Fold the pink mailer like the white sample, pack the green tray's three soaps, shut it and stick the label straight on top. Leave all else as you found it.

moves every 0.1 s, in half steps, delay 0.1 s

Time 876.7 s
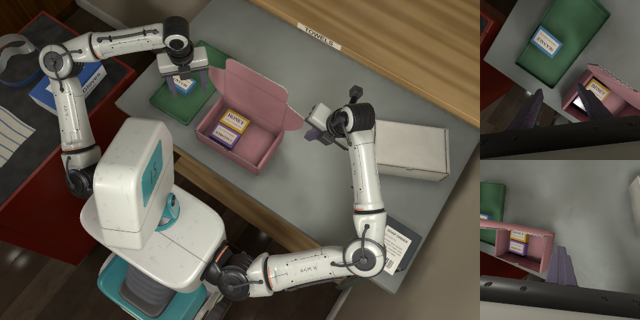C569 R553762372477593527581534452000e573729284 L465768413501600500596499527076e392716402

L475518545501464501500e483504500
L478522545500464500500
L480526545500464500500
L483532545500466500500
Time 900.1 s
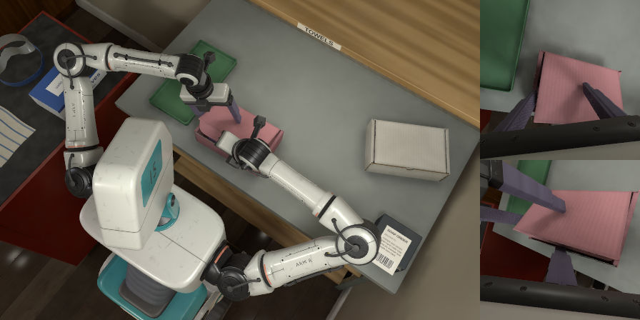C569 R494780371472586543581546462000e569722291 L491779393522597498596478482100e402719406

R499514496 L496514493494500517500
R499510496
L499508499
L497506500500500506500
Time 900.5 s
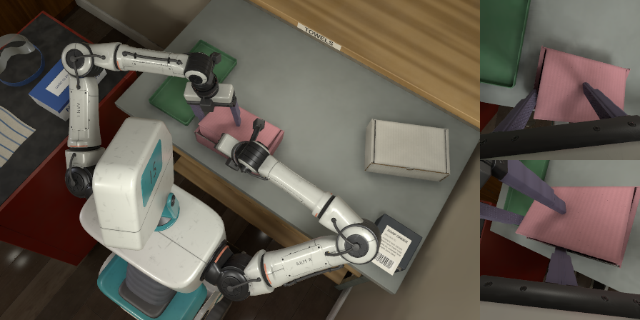C569 R494783370472586543581546462000e569722291 L490780392516599495597483483100e405719406

hold
hold
R515488482499500499500 L500502506501510510500
R530478465497500500500 L501500510503518517500
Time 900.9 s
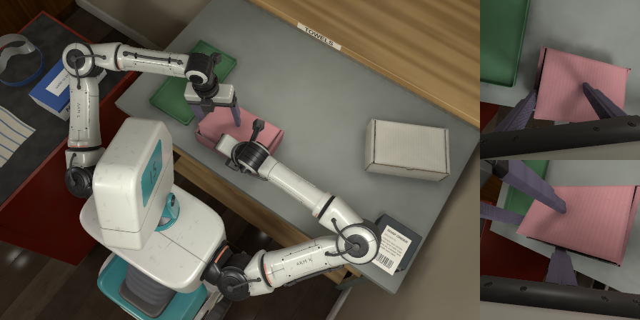C569 R494782369472586543581546462000e570723289 L490781392515599495597484482101e407720406

R539474469494500500500 L503500508506520517500
R544476481492500497500 L504502507509518514500
R545476488492500497500 L503502508509518514500e535490484
R549474487489502497500e501502479 L503500508509518514500
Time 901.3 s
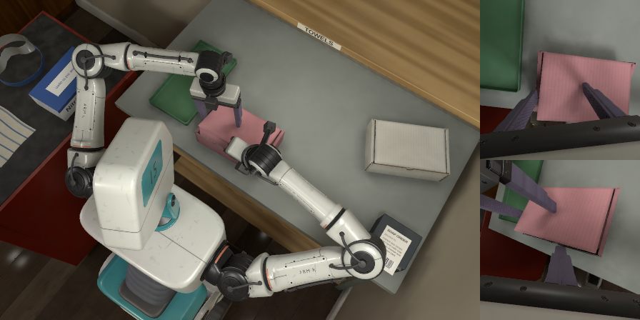C569 R503777364473588539581543460000e572726282 L491780394505600497595495468099e414718404

R566464484486502497500e500498480 L504502507510518516500
R579456483483502497500e500498483 L503506506511520520500
R571462483484500496500 L501512504511516517500
R552472487487500496500 L499518501507510513500
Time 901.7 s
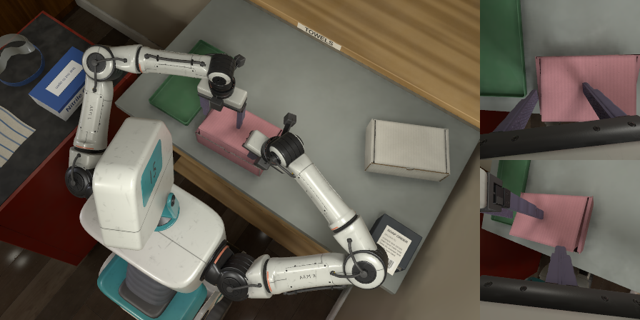C569 R517768360474592530581537455000e572726278 L492780395493600504589508456099e422717401

R527484493 L497522500
L499522499
L497520500
L497518500
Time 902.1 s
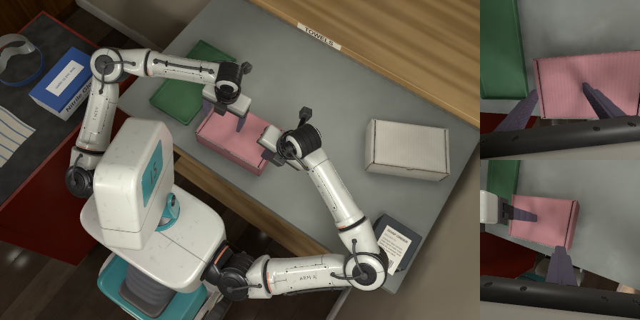C569 R522766359476593526582534454000e572726278 L492784395491599506588511454099e423718401

hold
L497516500
hold
hold
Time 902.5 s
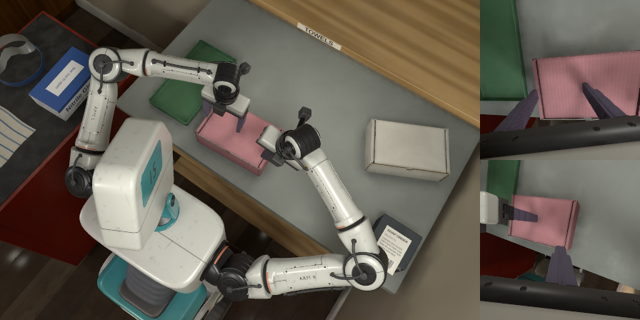C569 R522766359476593526582534454000e572726278 L492784395493600506588509454099e422718402

L497498500
L497480500
L497456500
L499440499
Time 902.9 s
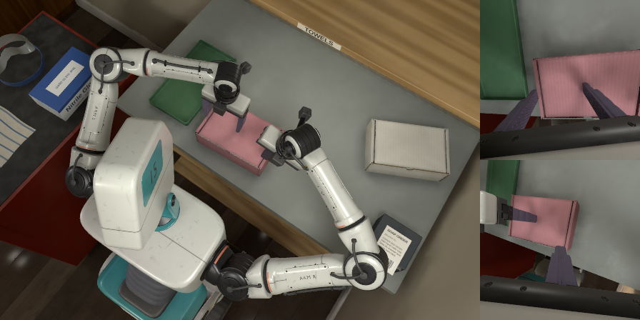C569 R522766359476593526582534454000e572726278 L491780395490599506588511454099e423717400

L500446500e504478482
L501462501e501482484
L500482500
L500494500
